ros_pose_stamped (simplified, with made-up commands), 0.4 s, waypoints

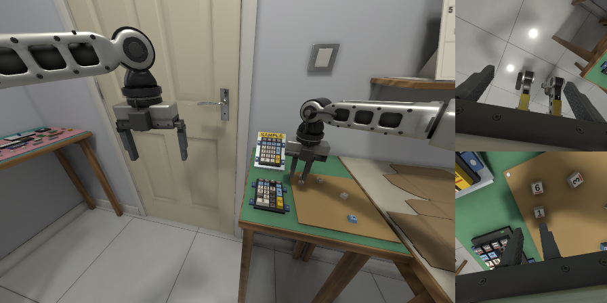R 530 -233 49, 0 0 -100, -36 -93 0, 26. L 447 164 172, 0 0 -100, 0 -100 0, 110. Base. Camera 131 0 355, 88 0 -48, 0 -100 0
right_pose: {position: {x: 0.5304, y: -0.2332, z: 0.0487}, orientation: {x: -0.983, y: 0.183, z: 0.003, w: 0.002}}
right_gripper: {position: 0.0260}
left_pose: {position: {x: 0.4474, y: 0.1638, z: 0.1724}, orientation: {x: 1.000, y: 0.000, z: 0.000, w: 0.001}}
left_gripper: {position: 0.1100}
base: {forward: 0.0000, left: 0.0000, turn_left: 0.000}

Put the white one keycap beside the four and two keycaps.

right_pose: {position: {x: 0.5381, y: -0.2560, z: 0.0367}, orientation: {x: -0.983, y: 0.185, z: 0.001, w: 0.000}}
left_pose: {position: {x: 0.4474, y: 0.1639, z: 0.1721}, orientation: {x: 1.000, y: 0.000, z: 0.000, w: 0.001}}
base: {forward: 0.0001, left: 0.0001, turn_left: 0.000}
